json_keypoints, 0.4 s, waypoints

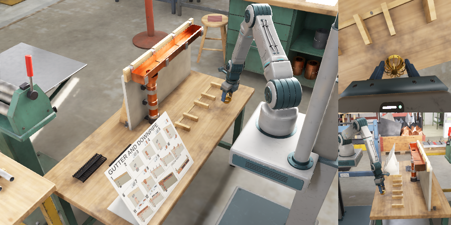R 420 -358 73, 16 -4 -99, -25 -97 0, 56. Base. Camera -125 1073 1211, 42 -64 -64, -85 -52 -4
{"arm": {"points": [400.9, -353.0, 191.3, 429.5, -321.7, 72.8, 410.7, -395.1, 73.1]}, "base": [0.0, 0.0, 0.000]}

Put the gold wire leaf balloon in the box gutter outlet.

{"arm": {"points": [458.7, -282.0, 312.1, 484.8, -255.2, 193.7, 472.5, -317.6, 194.0]}, "base": [-0.1, 0.0, 0.000]}
